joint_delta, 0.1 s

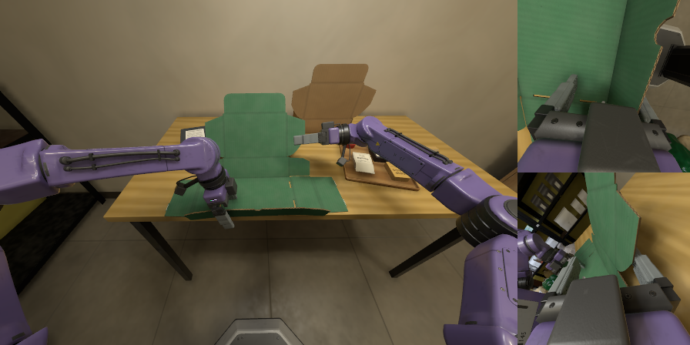R joints 97 48 84 70 7 -69 -30, 640 -148 130, 18 95 -24, 82 -28 -50, 94. L joints 128 38 61 112 -35 -78 -7, 436 79 18, -2 -21 -98, -100 1 2, 93. Torso joints 493. Base. Head -1 43. Camera 130 -2 455, 73 -1 -68, -2 -100 0

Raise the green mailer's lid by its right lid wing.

R505532494492507487508500 L483495495486511496490501 B500500500
